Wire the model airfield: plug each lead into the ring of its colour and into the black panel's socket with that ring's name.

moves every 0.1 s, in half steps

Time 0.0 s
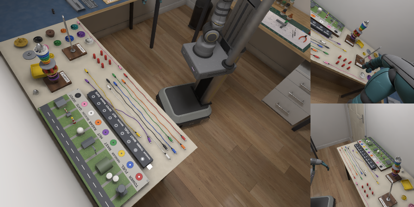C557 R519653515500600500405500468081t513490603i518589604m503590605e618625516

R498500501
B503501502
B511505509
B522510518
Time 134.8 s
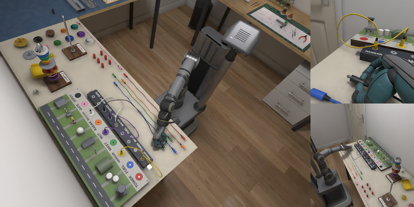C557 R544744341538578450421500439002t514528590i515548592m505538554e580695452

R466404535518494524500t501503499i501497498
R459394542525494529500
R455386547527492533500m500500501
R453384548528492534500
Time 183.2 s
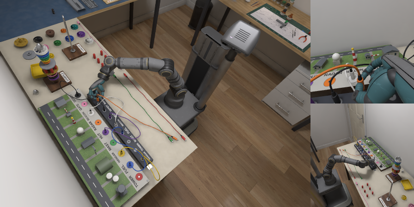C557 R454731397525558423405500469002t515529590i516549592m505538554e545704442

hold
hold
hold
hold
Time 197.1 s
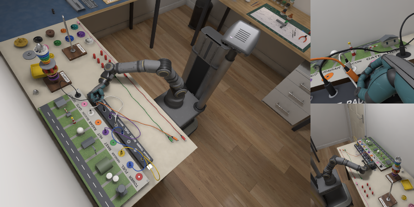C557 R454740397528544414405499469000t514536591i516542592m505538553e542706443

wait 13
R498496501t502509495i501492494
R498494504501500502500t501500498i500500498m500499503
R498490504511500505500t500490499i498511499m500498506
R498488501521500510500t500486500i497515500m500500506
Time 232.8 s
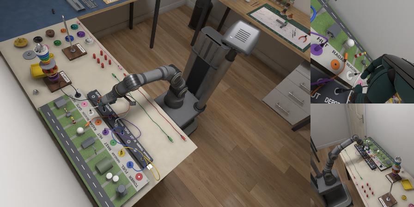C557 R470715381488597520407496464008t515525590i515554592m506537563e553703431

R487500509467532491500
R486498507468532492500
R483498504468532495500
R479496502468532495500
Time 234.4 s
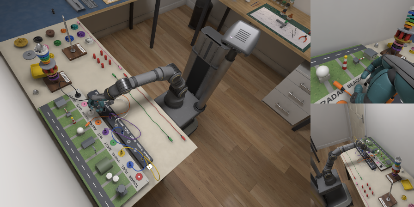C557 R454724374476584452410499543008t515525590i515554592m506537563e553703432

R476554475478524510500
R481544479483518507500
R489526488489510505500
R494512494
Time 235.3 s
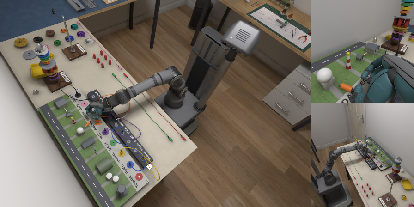C557 R450732370465576446416500554007t515525590i515554592m505537563e553704428

R473544470503506501500
R476546475
R484542484500504500500
R492534491
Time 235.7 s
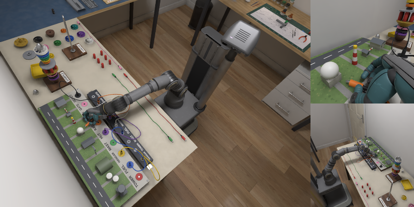C557 R446740365464577448417499556007t514525590i515554592m505536563e549708423

R498522497
Rm501500500
R500508500
hold
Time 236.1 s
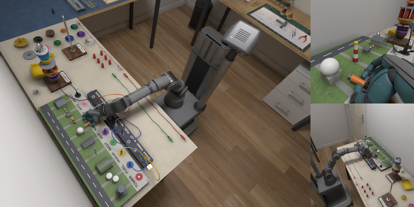C557 R445742365463577447418500557007t515525590i515554591m505537562e549709423

Rt500504500i501495500
Ri500495500
Rt499499500
Ri500496500
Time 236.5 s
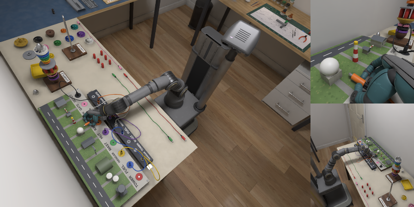C557 R445742365463577447418500557004t515527590i515550591m506537562e549709423

Rt499500500i500499500
Rt500503499i501498499m500500498
Rt500504499i501497499m500500497
Rt499504499i500496499
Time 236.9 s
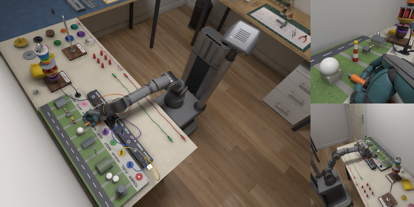C557 R445742365463577447418500557003t516527590i516548591m506537561e549709423

Rt499504499m500500497
hold
hold
Rt500505499i501496499m500500497
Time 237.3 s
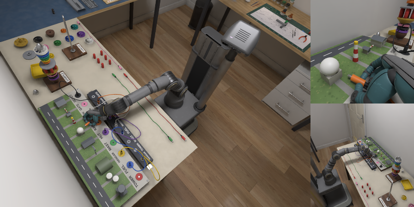C557 R445742365463577447418500557003t515527590i515548591m506537558e549709423

hold
hold
R500488500503498498500t500507497i501494497m500500498
R501472502506494498500t500508496i501493496m500500498
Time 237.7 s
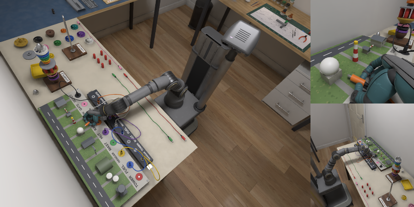C557 R445742365464577448418500557002t516528590i516548591m506537555e549709423

R508460504512488497500t500509496i501492496
R514462510516482494500t500506498i500494497m500501498
R519470514520474491500t500503500i500497499
R520476515525470490500t501503499m500501500
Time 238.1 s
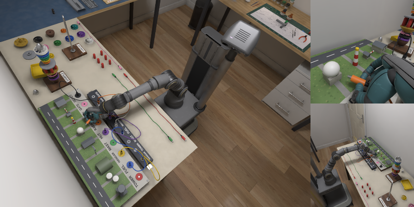C557 R448736366471582451412498548002t514528590i515548591m506538553e548708425

R523480516529468490500
R523480516531468489500i501496498
R524482515532468490500
R523482513530468492500
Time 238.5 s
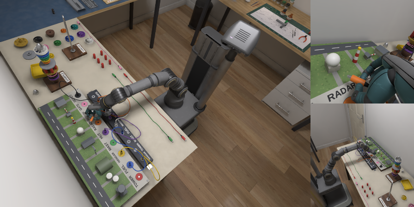C557 R452733369485592463405496530003t515528590i516548592m506538553e547707427

R523482513532468493500
R523482513531468496500
R523482513532466498500
R522482512533466499500
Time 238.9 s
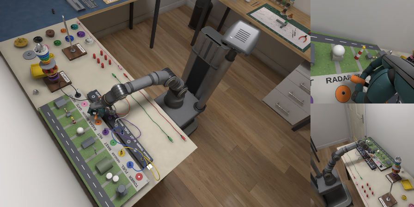C557 R457730372494598479401495509003t515528590i516548592m506538553e546707428

R522482512533468499500
R523484509533468502500
R523482509531468503500
R522482507532468505500
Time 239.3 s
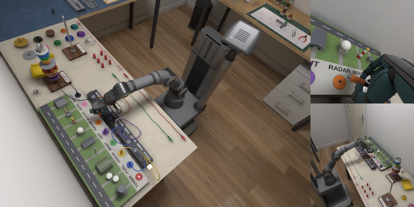C557 R461727374495600498401495488003t515528590i516548592m506538553e547707428

R519482507531468506500
R518482505532468508500
R516482502531468510500
R513480498529468512500
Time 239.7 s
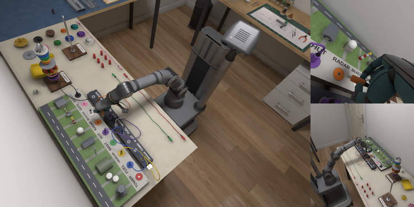C557 R464724376490599514405495471003t515528590i516548592m506538553e549706428

R511478498528468513500
R508478497529468514500
R506478494528466517500
R503478491527466518500
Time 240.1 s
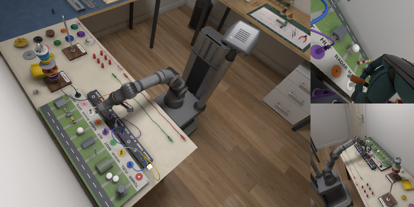C557 R465721376478594528413494451003t515528590i516548592m506538553e551705428

R501476487525468519500
R498478487525468519500
R497480488523468520500
R497484488523468520500
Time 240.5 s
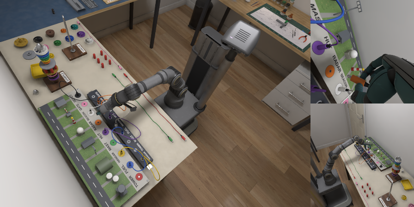C557 R465716373459584537427494432003t515528590i516548592m506538553e553704428

R494494487523468523500
R489504488523466523500
R485516488520466525500
R482528491518468524500
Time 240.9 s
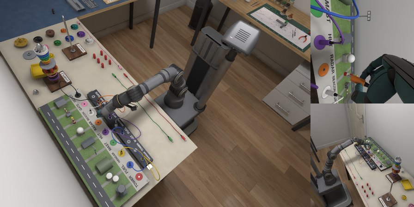C557 R463716371441571538443496418003t515528590i516548592m506538553e556702431

R477542491517470525500
R474554493514470524500
R475560495511472524500
R478558496508478519500
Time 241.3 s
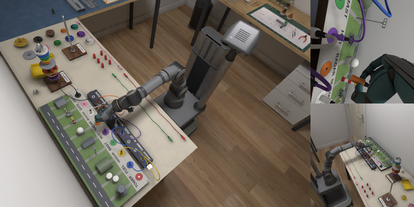C557 R458724370424558531459496409003t515528590i516548592m506538553e558700434

R484554498506484513500
R492546498
R496530501
hold
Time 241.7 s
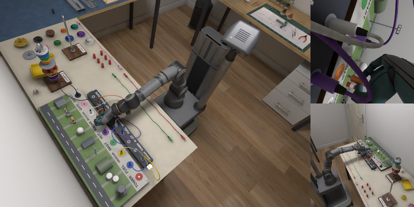C557 R456732369419552527466497406003t515528590i516548592m506538553e559700435

R500504500
hold
hold
R498504501503500498500
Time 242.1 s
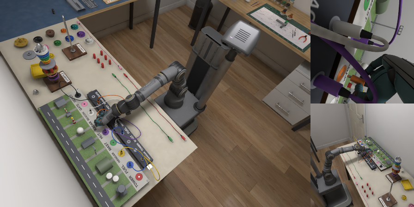C557 R456732369419552527466497406003t515528590i516548592m506538553e559700434

R498508501507500496500
R497512499507500496500
R499512498505500497500
R499512498t502504498m500499501
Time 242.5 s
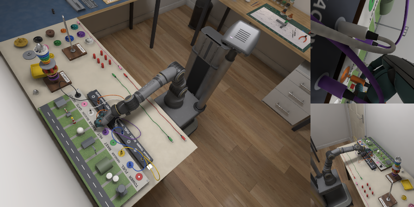C557 R456734369420553529466501406003t515528590i516548592m506538553e558700434

R498510501502500499500
R498508501
R497506499
R497506499
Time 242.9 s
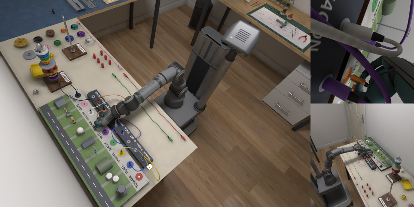C557 R456736369421553529466501406002t516528590i516548591m506537554e557700433

R499506498
R503506501t501505499i501495498m500501499
R503506501t501506498i501494497
R501506504t501507498
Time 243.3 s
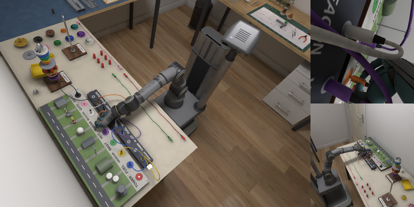C557 R456736369421553529466501406002t516528590i516548591m506538553e558700434

R496506505t501508497i501493496
R493506504i501492496
R491506501m500500499
R493506497
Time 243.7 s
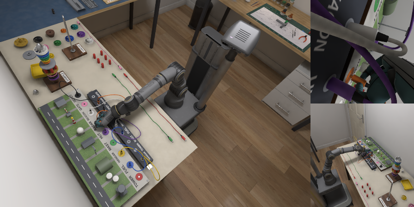C557 R456736369421553529466501406002t515528590i515547591m506538553e558700434

R497506495t502508497
R501506497
R503506501
hold
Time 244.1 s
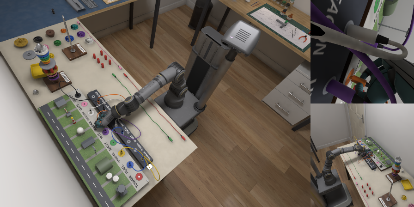C557 R456737369421553529466501406002t515528590i515547591m506538552e558700433

R497504502
hold
hold
hold
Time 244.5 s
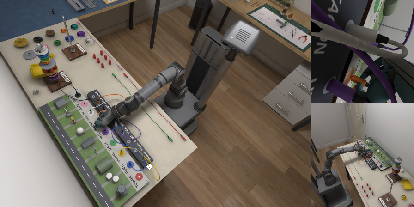C557 R456737369421553529466501406002t515528590i515547591m506538552e558700433

R496508505t502511496i502490495m500500501
R497510507t503518490i504484489
R497512507t504524484i505479483
R499514503
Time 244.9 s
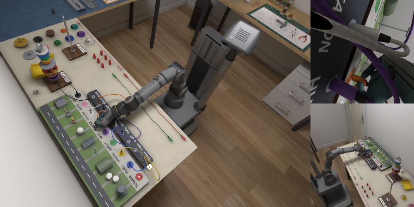C557 R456737370420553529466501406000t515530589i515548591m506538553e558700434

R497514499t504522485i506478482
R493516497t504522486
R493516500m500500499
R493518504
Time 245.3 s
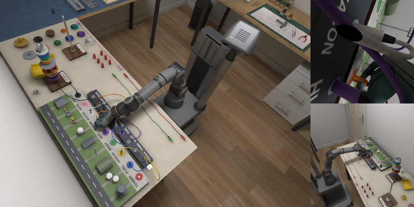C557 R456738369421553529466501406000t515530589i515548591m506538553e557700433

R497514507
R500512507
R501514504
R499514503
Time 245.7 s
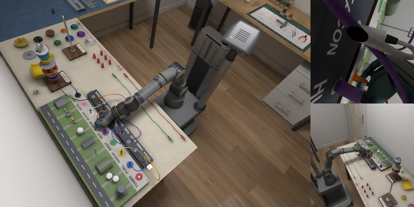C557 R456738370420553529466501406000t515531589i515548591m506538552e558700434

R498516501
R497516502
Rt504522485
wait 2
R497506502t502512494i503487493
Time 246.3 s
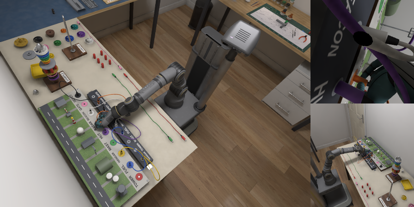C557 R456739369420553529466500406000t514531589i515548591m506538552e558700433

R497498502t501500500i500499500
R495496503t500499500i500501500
R497496502t500499500
R503494501t500498500i500501500
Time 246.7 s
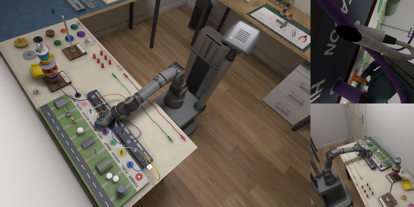C557 R456738370421553529466501406002t514529589i515550592m506538552e558700434

R512490497t500497500i500502500
R523482494t500494501i499506499m500499504
R530472492t500495501i499506499m500498506
R533454495499500498500t500497501i499504500m500499507
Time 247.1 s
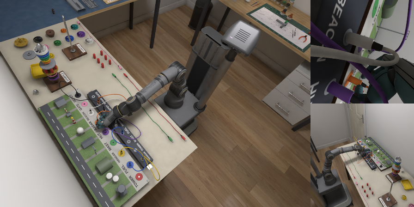C557 R459735369421553529466501406010t514524590i515555591m506537556e560700434

R532432500497502495500i500501500m499500505
R536410507493502490500m499500504
R543400510491504487500i500499500
R558406507485506478500
